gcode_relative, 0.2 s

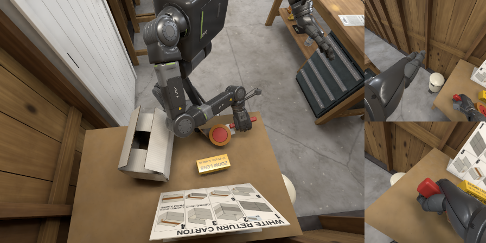R 400 -100 31, 16 18 -97, 76 -65 0, 0, tips 38 60 104, 19 35 75, 5 33 75, -9 28 74, -18 28 82. L 424 113 365, 11 -58 -81, -98 -18 0, 30, tips 55 -104 75, 27 -143 96, 5 -153 102, -18 -145 97, -40 -123 85. Base. Camera 401 -587 874, -31 34 -89, 79 61 -4

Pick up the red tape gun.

T1 G91 G1 X-0.3 Y-0.1 Z37.9
T2 G91 G1 X0.3 Y0.0 Z-0.1 A0.0 B0.0 C0.0 S29.8
